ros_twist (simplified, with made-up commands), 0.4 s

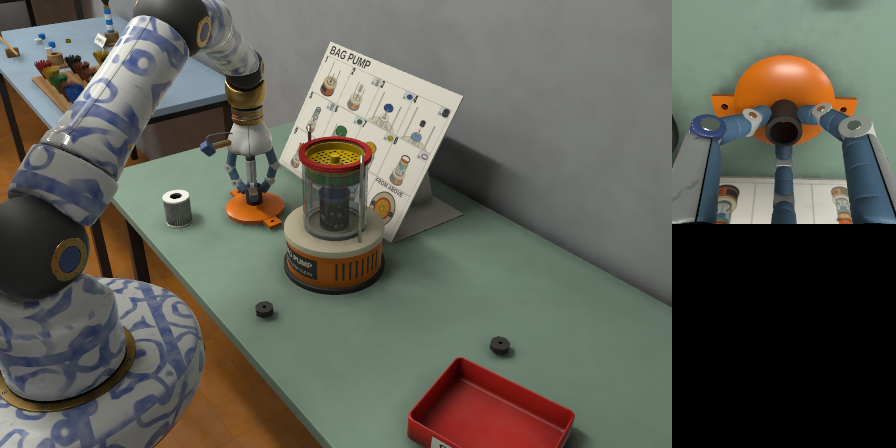R 462 411 53, 0 -1 -100, 37 93 -1, 28, tips 0 -22 147, 19 11 147, -19 11 146. Base. Camera 85 -644 665, 40 75 -53, 88 -47 0

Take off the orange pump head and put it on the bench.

twist: {linear: {x: 0.002, y: 0.000, z: -0.013}, angular: {x: 0.00, y: 0.00, z: 0.00}}
gripper: {position: 0.035}
thumb: {thumb_x: 0.000, thumb_y: -0.039, thumb_z: 0.013}
index: {index_x: 0.047, index_y: 0.028, index_z: 0.020}
middle: {middle_x: -0.044, middle_y: 0.025, middle_z: 0.018}
cmd_vel: {linear: {x: 0.000, y: 0.000}, angular: {z: 0.000}}
